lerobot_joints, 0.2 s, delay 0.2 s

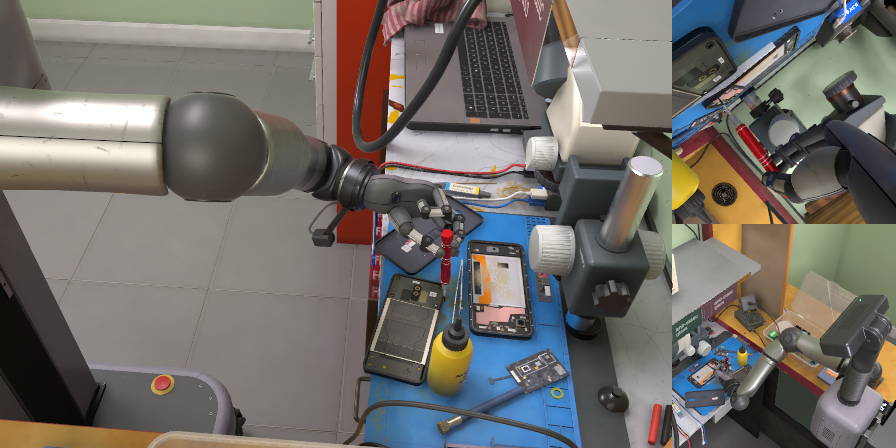R joints 90 -1 49 85 19 102 -138, 567 -17 120, 49 -87 -3, 87 49 -6, 6, tips 14 30 105, 19 49 106, 5 47 106, -9 36 46. Torso joints 743. Camera 487 -531 654, -6 71 -70, 100 9 0
{"j1.pos": 89.9, "j2.pos": -1.5, "j3.pos": 48.6, "j4.pos": 85.2, "j5.pos": 19.1, "j6.pos": 101.6, "j7.pos": -138.3, "grip.pos": 7, "thumb_x.pos": 13.6, "thumb_y.pos": 29.8, "thumb_z.pos": 104.5, "index_x.pos": 18.9, "index_y.pos": 48.8, "index_z.pos": 106.0, "middle_x.pos": 5.1, "middle_y.pos": 47.1, "middle_z.pos": 105.6, "ring_x.pos": -8.6, "ring_y.pos": 36.4, "ring_z.pos": 46.5, "t1.pos": 742.7}

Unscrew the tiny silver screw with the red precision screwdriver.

{"j1.pos": 79.5, "j2.pos": -15.2, "j3.pos": 54.7, "j4.pos": 49.7, "j5.pos": 30.8, "j6.pos": 108.5, "j7.pos": -146.7, "grip.pos": 0, "thumb_x.pos": 14.6, "thumb_y.pos": 45.8, "thumb_z.pos": 97.5, "index_x.pos": 17.4, "index_y.pos": 38.2, "index_z.pos": 101.9, "middle_x.pos": 4.8, "middle_y.pos": 41.6, "middle_z.pos": 103.2, "ring_x.pos": -8.6, "ring_y.pos": 36.4, "ring_z.pos": 46.4, "t1.pos": 743.2}
